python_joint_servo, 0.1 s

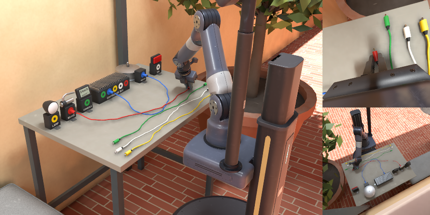R joints 30 37 95 -41 37 85, 437 -320 15, 5 -48 -88, -99 -10 0, 13. Torso joints 396. Base. Camera -562 1315 886, 52 -72 -46, -81 -59 1
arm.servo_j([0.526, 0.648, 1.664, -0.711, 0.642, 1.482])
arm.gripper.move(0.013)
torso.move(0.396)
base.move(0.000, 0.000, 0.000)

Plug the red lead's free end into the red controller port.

arm.servo_j([0.518, 0.637, 1.654, -0.693, 0.658, 1.458])
arm.gripper.move(0.000)
